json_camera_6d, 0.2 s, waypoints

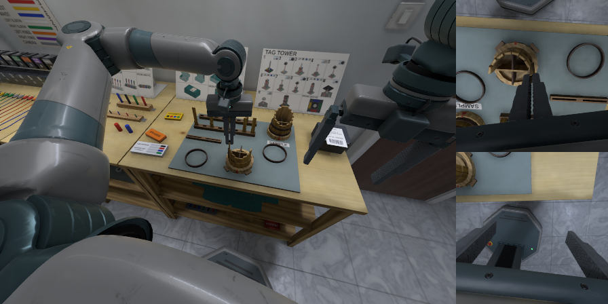R 250 33 335, 0 65 76, 93 28 -25, 128. L 5 -43 549, 1 65 76, -100 0 1, 4. Base. Camera 521, 0 -65 -76
{"right": {"position": [0.250, 0.033, 0.335], "rotation": [0.375, -0.704, 0.603, 0.927, 0.284, -0.246], "gripper": 0.128}, "left": {"position": [0.005, -0.043, 0.549], "rotation": [-0.009, 0.759, -0.652, -1.000, -0.002, 0.012], "gripper": 0.004}, "base": [0.000, 0.000, 0.000]}

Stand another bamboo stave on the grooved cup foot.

{"right": {"position": [0.250, 0.033, 0.335], "rotation": [0.375, -0.705, 0.602, 0.927, 0.284, -0.245], "gripper": 0.128}, "left": {"position": [0.005, -0.042, 0.551], "rotation": [-0.009, 0.759, -0.651, -1.000, -0.001, 0.013], "gripper": 0.000}, "base": [0.000, 0.000, 0.000]}
